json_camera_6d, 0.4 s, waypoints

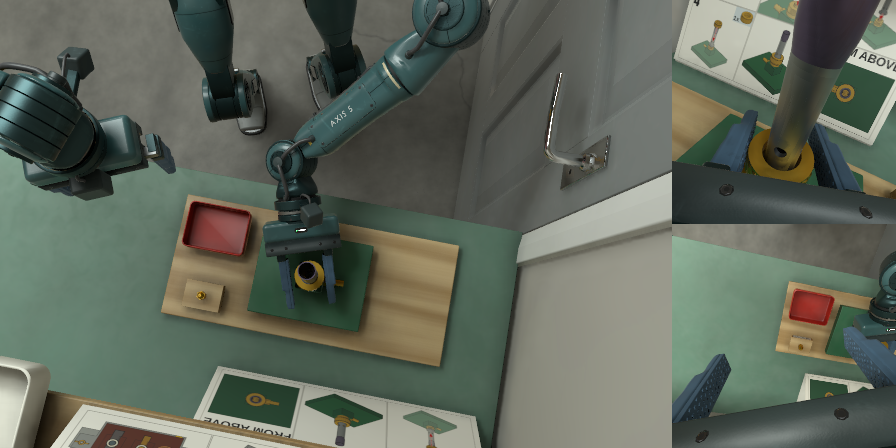R -258 -59 726, 0 15 99, 97 -23 4, 110. L -38 111 927, 13 98 12, -99 13 -3, 51. Base. Camera 1016, 0 -15 -99
{"right": {"position": [-0.258, -0.059, 0.726], "rotation": [-0.230, -0.963, 0.143, 0.973, -0.227, 0.039], "gripper": 0.110}, "left": {"position": [-0.038, 0.111, 0.927], "rotation": [0.044, 0.118, -0.992, -0.991, 0.133, -0.028], "gripper": 0.051}, "base": [0.000, 0.000, 0.000]}

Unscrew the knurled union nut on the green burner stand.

{"right": {"position": [-0.259, -0.059, 0.725], "rotation": [-0.230, -0.963, 0.143, 0.973, -0.227, 0.038], "gripper": 0.110}, "left": {"position": [-0.040, 0.069, 0.933], "rotation": [0.046, 0.119, -0.992, -0.992, 0.126, -0.030], "gripper": 0.050}, "base": [0.000, 0.000, 0.000]}
